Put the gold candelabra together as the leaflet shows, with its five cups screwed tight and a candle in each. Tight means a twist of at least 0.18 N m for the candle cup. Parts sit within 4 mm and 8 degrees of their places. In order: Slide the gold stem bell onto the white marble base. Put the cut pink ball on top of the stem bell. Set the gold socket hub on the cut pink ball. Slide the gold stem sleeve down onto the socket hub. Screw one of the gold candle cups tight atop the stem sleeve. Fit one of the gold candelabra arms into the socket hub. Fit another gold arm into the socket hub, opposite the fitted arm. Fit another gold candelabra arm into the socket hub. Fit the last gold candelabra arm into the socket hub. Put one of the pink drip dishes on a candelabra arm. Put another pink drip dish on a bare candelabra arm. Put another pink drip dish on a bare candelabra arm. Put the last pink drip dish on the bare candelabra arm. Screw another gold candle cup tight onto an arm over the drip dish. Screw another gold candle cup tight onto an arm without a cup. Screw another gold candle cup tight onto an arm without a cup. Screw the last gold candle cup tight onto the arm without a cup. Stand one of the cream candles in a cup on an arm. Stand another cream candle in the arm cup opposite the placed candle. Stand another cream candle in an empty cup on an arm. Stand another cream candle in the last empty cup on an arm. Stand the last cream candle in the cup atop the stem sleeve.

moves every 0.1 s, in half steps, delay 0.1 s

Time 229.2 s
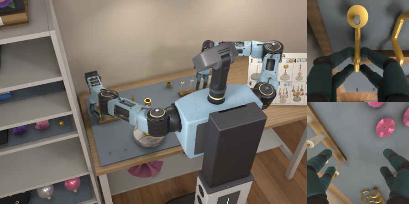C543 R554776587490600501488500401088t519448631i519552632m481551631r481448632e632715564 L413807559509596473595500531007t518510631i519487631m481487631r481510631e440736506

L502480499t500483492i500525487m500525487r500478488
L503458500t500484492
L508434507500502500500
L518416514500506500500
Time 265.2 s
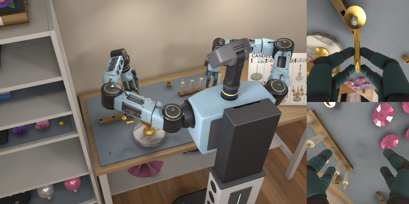C543 R568776592490600501488500401088t519448631i519552632m481551631r481448632e646715569 L462773573527596498509499600005t518509630i519488630m481489631r481511631e446720498

L500430487498392501500e487474450
L500430487498392501500e490474454
L500430487499394498500
L500432487499394498500
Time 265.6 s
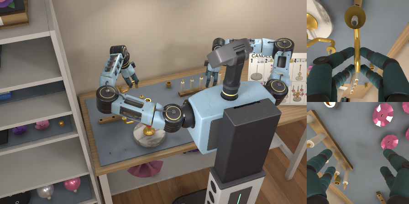C543 R568776592490600501488500401088t519448631i519552632m481551631r481448632e646715569 L461761571521597515445499583005t518509630i519488630m481489631r481511631e443716488

L500432487499394498500
L502430489498392501500
L502430489498392501500
L503434490500398500500e510466503
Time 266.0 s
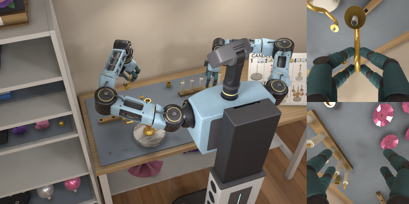C543 R568776592490600501488500401088t519448631i519552632m481551631r481448632e646715569 L460748569507597525405499532005t518509630i519488630m481489631r481511631e442712482

L501440492499406498500
L500450493499426498500
L501464494499446498500
L502480496500470500500
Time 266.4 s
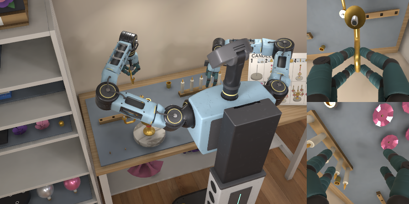C543 R568776592490600501488500401088t519448631i519552632m481551631r481448632e646715569 L460738568494597525402500478005t518509630i519488630m481489631r481511631e444707483

hold
hold
hold
B499500500
B493498500
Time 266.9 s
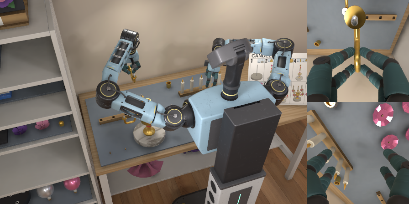C543 R568776592490600501488500401088t519448631i519552632m481551631r481448632e646715569 L460737568492597524405500469005t518509630i519488630m481489631r481511631e445705484

B481494500
B467490500
B456487499
B447485499
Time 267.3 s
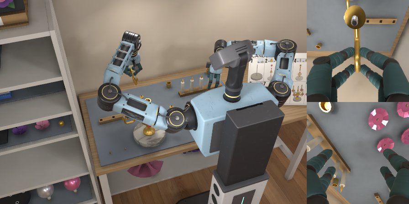C543 R571777587491600501488500401088t519448631i519552632m481551631r481448632e651715562 L463738563492597523405500469005t518509630i519488630m481489631r481511631e449706477

B442483500
B442483500
B445483500
B450485499
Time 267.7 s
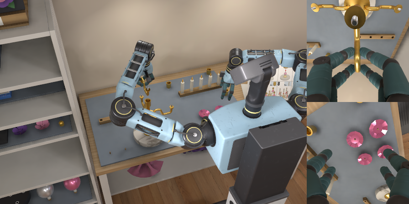C543 R586776565490600501488500401088t519448631i519552632m481551631r481448632e665715542 L478736540492597524405500470005t518509630i519488630m481489631r481511631e463705457

B459488499
B471492500
B484495500
hold
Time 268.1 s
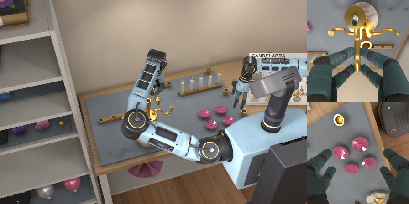C543 R598776549490599501488500401088t519448631i519552632m481551631r481448632e675715526 L490736525492597524405499470005t518509630i519488630m481489631r481511631e474705442

hold
Lt500486493r500477487
hold
hold
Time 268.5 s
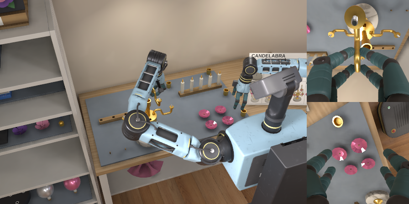C543 R598776549490600501487500401088t519448631i519552632m481551631r481448632e676715525 L489737526492597524405500470005t518509630i519488630m481489631r481511630e474705441

hold
hold
hold
hold
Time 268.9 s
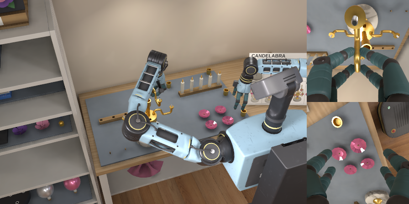C543 R598776548490600501487500401088t519448631i519552632m481551631r481448632e676715525 L490737524492597524405500470005t518509630i519488630m481489631r481510630e474705441

hold
hold
L516506485
L532516473
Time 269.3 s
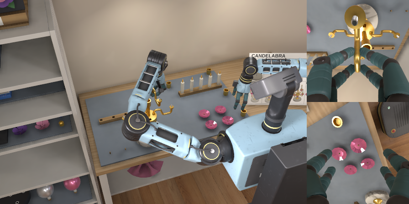C543 R598776548490600501488500401088t519448631i519552632m481551631r481448632e676715525 L490737525492597524405500470005t518509630i519488630m481489631r481510630e474705441

L559534455
L576550445
L575564443
L554570452499500498500
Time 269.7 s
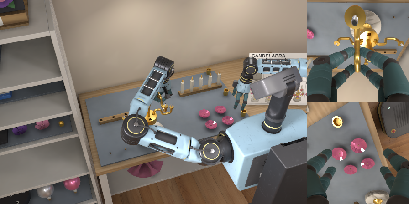C543 R598776548490600501488500401088t519448631i519552632m481551631r481448632e676715525 L498742518492597524405499470005t518509630i519488630m481489631r481510630e473708437

L508570471
L464566492
L423562511
L406560519
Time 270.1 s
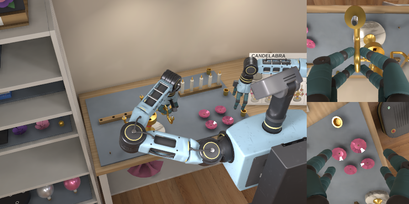C543 R598776548490600501488500401088t519448631i519552632m481551631r481448632e676715525 L502755513492597524405500470005t518509630i519488630m481489631r481510630e471713432

L418554517
L444546512
L472526506t500487494i501523488m501523488r501478488
L491510502
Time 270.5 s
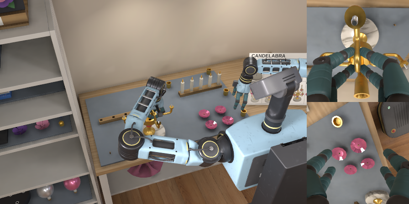C543 R598776548490600501488500401088t519448631i519552632m481551631r481448632e676715525 L487765516493597524405500470005t518509630i519488630m481489631r481510630e470718430

hold
hold
hold
L502500499
L502504499503502500500
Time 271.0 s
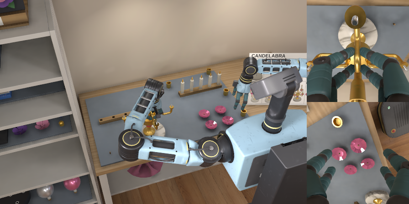C543 R598776548490600501487500401088t519448631i519552632m481551631r481448632e676715525 L486767516492597524405500470005t518509630i519488630m481489631r481510630e470719429

L500506497503504500500
L500506497502504499500
L500506497500504500500
L500508500500504500500
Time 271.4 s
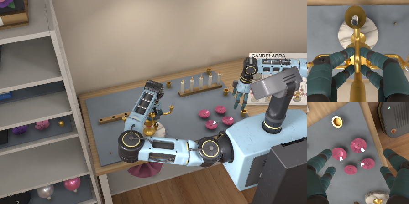C543 R598776548490600501488500401088t519448631i519552632m481551631r481448632e676715525 L486768516493597525404501472005t518509630i519488630m481489631r481510630e470719429

L500510500
L502512499
L503512498
L503512498
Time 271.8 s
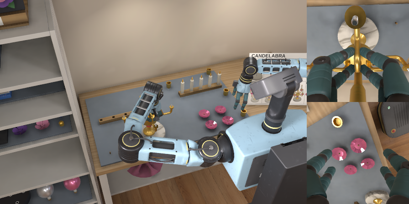C543 R598776548490600501487500401088t519448631i519552632m481551631r481448632e676715525 L486770517493597525404500473005t518509630i519488630m481489631r481510630e470720428

L500512497
L500512497
L502512499
L503512498e500494500
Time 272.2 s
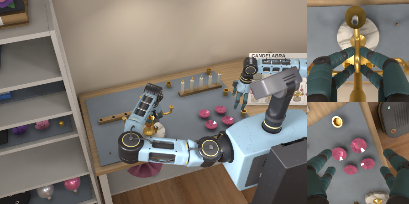C543 R598776548490600501487500401088t519448631i519552632m481551631r481448632e676715525 L486773517493597525404500473005t518509630i519488630m481489631r481510630e470720428

L503512498
L502510499
L502510499
L500510497
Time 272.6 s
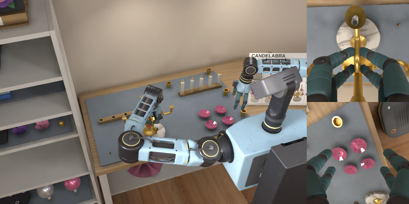C543 R598776548490600501487500401088t519448631i519552632m481551631r481448632e676715525 L486775517493597525404500473005t518509630i519488630m481489631r481510630e470720428

L502508496
hold
hold
hold
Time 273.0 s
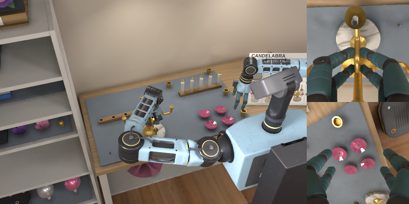C543 R598776548490600501488500401088t519448631i519552632m481551631r481448632e676715525 L486776517493597525404500473005t518509630i519488630m481489631r481510630e470720428

hold
L502498499
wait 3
Lt500492497i501514494m501514494r501486494
L502500496t500499499i500503499m500502499r500498499
Lt500502500i500498500m500498500r500502500
L502496496t500504500i500496500m500496500r500504500
L502482493t500508500i500492500m500492500r500508500
L504464489t500521500i500479500m500480500r500521500
L513452485t500529500i500471500m500472500r500529500
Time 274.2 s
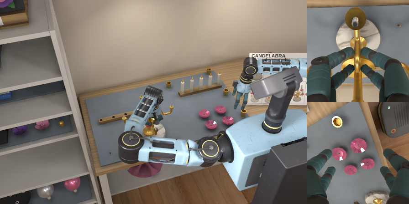C543 R598776548490600501488500401088t519448631i519552632m481551631r481448632e676715525 L486776516493597525404500473014t518514631i519484631m481485631r481515631e470720428

L528450484i500478500r500523500
L560466487499502498500r500514500
L596488490496504498500
L629512495492506499500
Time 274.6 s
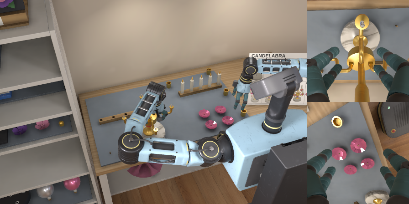C543 R598776548490600501488500401088t519448631i519552632m481551631r481448632e676715525 L490768514494597525404501473067t518542631i519459631m481460631r481540631e470719427

L646528500489510498500e514464585
L652540512488512497500
L649548527486512495500
L640552552488510494500
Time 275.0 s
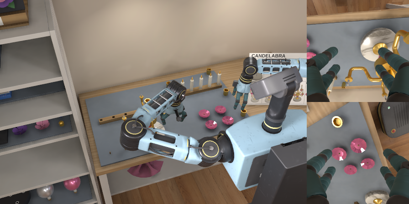C543 R598776548490600501487500401088t519448631i519552632m481551631r481448632e676715525 L514772514495598520402499478069t518543631i519458631m481457631r481542631e472714441

L630554575489512496500
L615554596489512496500e592508644
L604554610489512496500e603520633
L592552621490510497500
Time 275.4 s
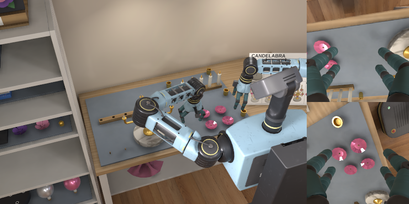C543 R598776549490600501487500401088t519448631i519552632m481551631r481448632e676715525 L537781526498599512401499485069t518543631i519457631m481457631r481542631e485712467

L582550628490510497500
L572546628492510499500
L562542621493510498500
L545532596496508498500
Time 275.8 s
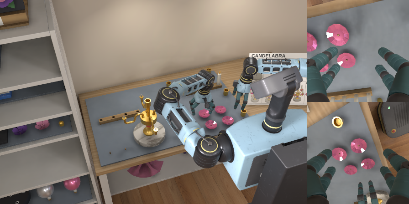C543 R598776549490600501487500401088t519448631i519552632m481551631r481448632e676714525 L552790548499600503400499491069t518543631i519457631m481457631r481542631e507719487

L529524568499506498500
L515512536
L507504515503502500500
L500500503
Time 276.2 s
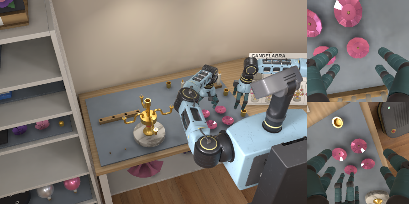C543 R598776549490600501487500401088t519448631i519552632m481551631r481448632e676714525 L559795562500600499400500495069t518543631i519457631m481457631r481542631e525727494

hold
hold
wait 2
L498498497
L495498496
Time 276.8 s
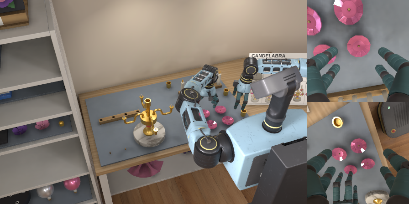C543 R598776549490600501487500401088t519448631i519552632m481551631r481448632e676714525 L559795563500600500400500495069t518543631i519457631m481457631r481542631e526727495

hold
L498500497
hold
hold
L499516496
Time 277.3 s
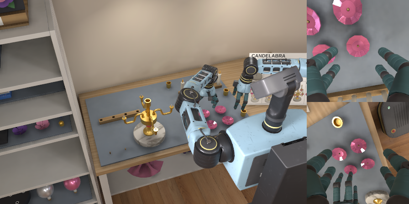C543 R598776549490600501487500401088t519448631i519552632m481551631r481448632e676714525 L559795563500600500400500495069t518543631i519457631m481457631r481542631e526727494

L498538494
L498562494
L498572494
L499566496500500500500
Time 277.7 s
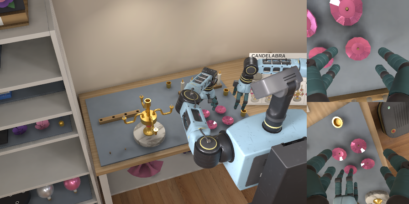C543 R598776549490600501487500401088t519448631i519552632m481551631r481448632e676714525 L559801563500600500400500495069t518543631i519457631m481457631r481542631e527730495

L499552496
L500530497
hold
L498502497
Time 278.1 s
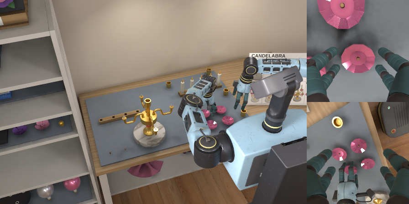C543 R598776549490600501488500401088t519448631i519552632m481551631r481448632e676714525 L559812562500600500400500495069t518543631i519457631m481457631r481542631e529736494

hold
hold
Lt500493500i500506500m500506500r500495500
Lt500487500i500512500m500512500r500489500
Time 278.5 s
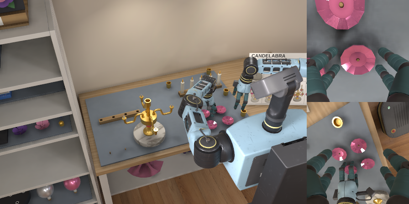C543 R598776549490600501487500401088t519448631i519552632m481551631r481448632e676714525 L559812562500600500400500495069t518543631i519458631m481457631r481542631e529736494

Li500512500m500512500r500489500
Lt500495500i500511500m500511500r500489500
Li500505500m500501500r500495500
Lt500497500m500503500
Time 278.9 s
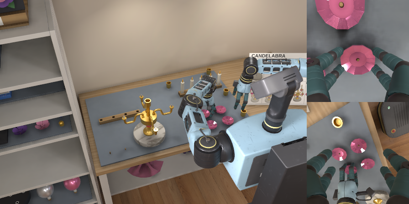C543 R598776549490600501487500401088t519448631i519552632m481551631r481448632e676714525 L559812563500600500400500495048t518533631i519468631m481467631r481533632e529736494

Lt500492499i500509498m500510498r500490498
Lt500488498i500515497m500517497r500483496
L500494497t500488498i500517496m500518496r500482496
L498480497
L495460496t500490498i500517496
L476434488500498500500
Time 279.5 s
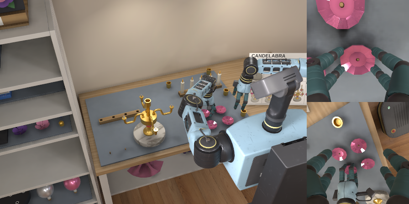C543 R598776549490600501488500401088t519448631i519552632m481551631r481448632e676714525 L559811563500600500400500495045t519530631i519469631m481468631r481531631e529736494

L453416481500494500500
L423402471500488500500
L402396464498484501500
L389396459498482501500
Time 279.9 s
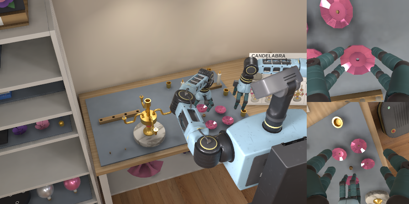C543 R598776549490599501488500401088t519448631i519552632m481551631r481448632e676714525 L552798560500600501400500492045t519530631i519469631m481468631r481531631e518727493

L385398457498482501500
L382400457498482501500
L382404457498482501500
L386412459497482502500
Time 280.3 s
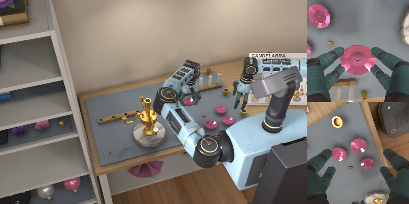C543 R598776549490599501488500401088t519448631i519552632m481551631r481448632e676715525 L532780553499600501402499481045t519530631i519469631m481468631r481531631e501716483

L397426463497484502500
L419448469497488502500
L443472478498492501500
L468490487
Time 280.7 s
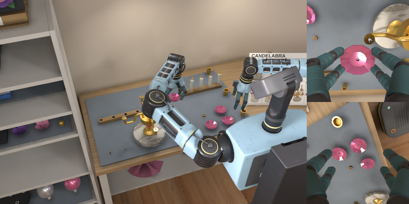C543 R598776548490600501488500401088t519448631i519552632m481551631r481448632e676715525 L513766547498600500404498471045t519530631i519469631m481468631r481531631e491711474

hold
L498498497
hold
hold
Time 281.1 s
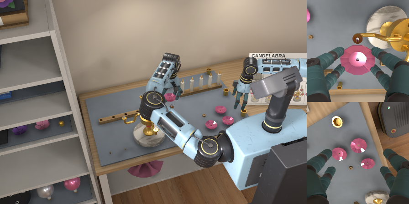C543 R598776549490600501487500401088t519448631i519552632m481551631r481448632e676715525 L509765546498600499405498470045t519530631i519469631m481468631r481531631e489711472

hold
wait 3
L504500495
L504500492
L506502488
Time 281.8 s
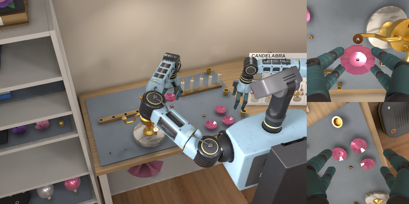C543 R598776549490600501488500401088t519448631i519552632m481551631r481448632e676714525 L510765545498600499405498470045t519530631i519469631m481468631r481531631e489711472

L505502486
L503502485
L503500485
L505500486e499492496
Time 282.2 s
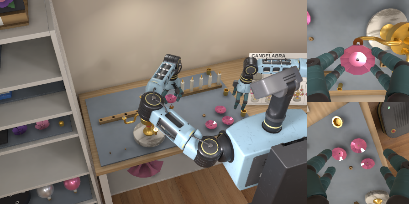C543 R598776548490600501488500401088t519448631i519552632m481551631r481448632e676714525 L510765543498600499405498470045t519530631i519469631m481468631r481531631e488711471

L506500485e498492494
L505502486
L503502485
L503502485
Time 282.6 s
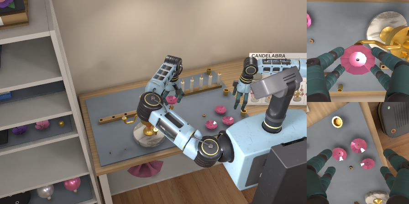C543 R598776548490600501487500401088t519448631i519552632m481551631r481448632e676715525 L511766541498600499405498470045t519530631i519469631m481468631r481531631e487710469

L505502484
L505502486497500500500
L505504486
L503506490
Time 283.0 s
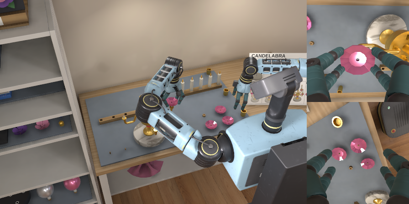C543 R598776548490600501487500401088t519448631i519552632m481551631r481448632e676715525 L512766539498600499405498470045t519530631i519469631m481468631r481531631e486710468

L502508493
L502508496i501517496m501517496r501484496
L500508497
L500508497i501517496m501517496r501484496
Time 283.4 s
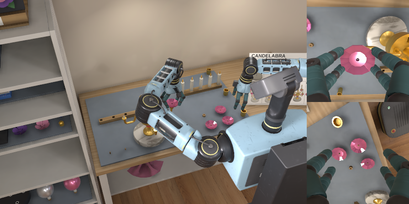C543 R598776548490600501487500401088t519448631i519552632m481551631r481448632e676715525 L512768538498600498405498470045t519530631i519469631m481468631r481531631e485710467

L500508497i501517496m501517496r501484496
L500508497i501517496m501517496r501484497
L500510497i501517496m501517496r501484497
L502512499i501517496m501517496r501484497
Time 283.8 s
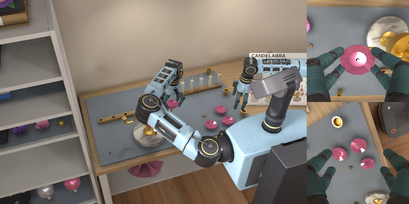C543 R598776548490600501488500401088t519448631i519552632m481551631r481448632e676715525 L512770538498600498405498470045t519530631i519469631m481468631r481531631e485711467

L502512499i501517496m501517496r501484496
L502510499i501516496m501517496r501484496
Li501516496m501517496r501484496
L500500497i501516497m501517497r501484497
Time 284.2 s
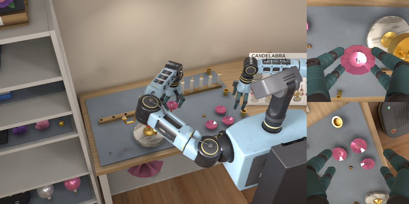C543 R598776548490600501487500401088t519448631i519552632m481551631r481448632e676715525 L512772538498600498405498470045t519530631i519469631m481468631r481532631e485712468

Li501516497m501517497r501484497
Li501516497m501517497r501484497
Li502517496m502517496r502484497
R507494500 Lt500495499i501508499m501509499r501492499
R518486504500502500500 Lt500501500i500500499m500500499r500501500
R534472509500508500500 Lt500502500i500498500m500498500r500502500
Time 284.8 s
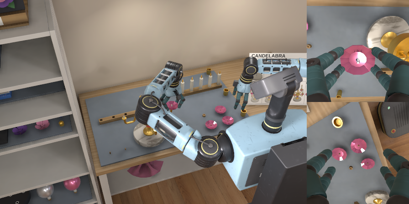C543 R599776549490600501487500401088t519448631i519552632m481551631r481448632e677715525 L512772538498600498405498470046t519531631i519469631m481468631r481532631e485712468

R552458516500516500500 Lt500504500i500496500m500496500r500504500
R567446519500520500500 L502488499t500511500i500490500m500490500r500510500
R574442522500522500500 L502472499t500512500i500488500m500488500r500511500
R569446521500522500500 L513454498t500508500i500492500m500493500r500507500
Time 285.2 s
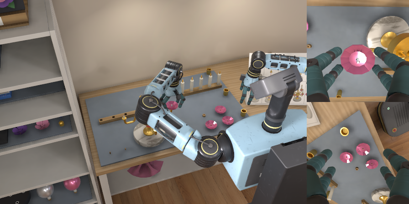C543 R608768552490599502478500402088t519448631i519552632m481551631r481448632e683714522 L512771538498600498405498470060t519538631i519462631m481461631r481538631e485712468

R555458516499518498500 L532448499501504502500
R534474509499512498500 L564454502501510502500
R515488503 L599472505502520499500
R506496501 L623490507502526499500
